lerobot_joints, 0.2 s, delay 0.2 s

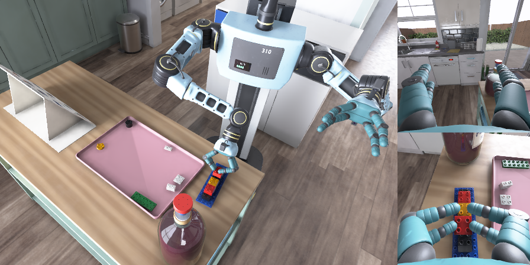R joints 87 15 -107 103 -140 83 17, 523 -10 863, 67 -9 -73, -14 -99 0, 9, tips 19 -13 107, 19 13 107, -19 17 110, -19 -19 110. L joints 12 63 18 132 -121 49 -71, 528 292 1214, 95 -30 -7, -30 -95 -6, 112, tips 19 66 131, 19 -66 131, -19 -66 131, -19 66 131. Torso joints 653. Base. Camera 1054 50 1660, -65 -17 -74, -32 94 6
{"right_j1.pos": 86.7, "right_j2.pos": 14.9, "right_j3.pos": -107.2, "right_j4.pos": 102.8, "right_j5.pos": -140.5, "right_j6.pos": 82.5, "right_j7.pos": 16.9, "right_grip.pos": 8, "right_thumb_x.pos": 18.6, "right_thumb_y.pos": -12.6, "right_thumb_z.pos": 107.1, "right_index_x.pos": 18.6, "right_index_y.pos": 12.7, "right_index_z.pos": 106.6, "right_middle_x.pos": -18.6, "right_middle_y.pos": 16.8, "right_middle_z.pos": 109.8, "right_ring_x.pos": -18.6, "right_ring_y.pos": -19.1, "right_ring_z.pos": 109.8, "left_j1.pos": 12.5, "left_j2.pos": 62.9, "left_j3.pos": 18.4, "left_j4.pos": 132.1, "left_j5.pos": -121.3, "left_j6.pos": 49.5, "left_j7.pos": -70.7, "left_grip.pos": 100, "left_thumb_x.pos": 18.6, "left_thumb_y.pos": 66.1, "left_thumb_z.pos": 131.0, "left_index_x.pos": 18.6, "left_index_y.pos": -66.1, "left_index_z.pos": 131.0, "left_middle_x.pos": -18.6, "left_middle_y.pos": -66.1, "left_middle_z.pos": 131.0, "left_ring_x.pos": -18.6, "left_ring_y.pos": 66.2, "left_ring_z.pos": 131.0, "t1.pos": 652.8, "forward.pos": 0.0, "left.pos": 0.0, "turn_left.pos": 0.0}

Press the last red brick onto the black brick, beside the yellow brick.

{"right_j1.pos": 86.3, "right_j2.pos": 15.3, "right_j3.pos": -107.3, "right_j4.pos": 102.4, "right_j5.pos": -139.8, "right_j6.pos": 81.4, "right_j7.pos": 15.8, "right_grip.pos": 8, "right_thumb_x.pos": 18.6, "right_thumb_y.pos": -13.0, "right_thumb_z.pos": 107.3, "right_index_x.pos": 18.6, "right_index_y.pos": 13.2, "right_index_z.pos": 106.4, "right_middle_x.pos": -18.6, "right_middle_y.pos": 10.4, "right_middle_z.pos": 106.6, "right_ring_x.pos": -18.6, "right_ring_y.pos": -13.1, "right_ring_z.pos": 106.2, "left_j1.pos": 12.4, "left_j2.pos": 62.8, "left_j3.pos": 18.4, "left_j4.pos": 132.0, "left_j5.pos": -121.2, "left_j6.pos": 49.4, "left_j7.pos": -70.8, "left_grip.pos": 100, "left_thumb_x.pos": 18.6, "left_thumb_y.pos": 66.1, "left_thumb_z.pos": 131.0, "left_index_x.pos": 18.6, "left_index_y.pos": -66.2, "left_index_z.pos": 131.0, "left_middle_x.pos": -18.6, "left_middle_y.pos": -66.2, "left_middle_z.pos": 131.0, "left_ring_x.pos": -18.6, "left_ring_y.pos": 66.2, "left_ring_z.pos": 131.0, "t1.pos": 652.8, "forward.pos": -0.1, "left.pos": 0.0, "turn_left.pos": 0.0}
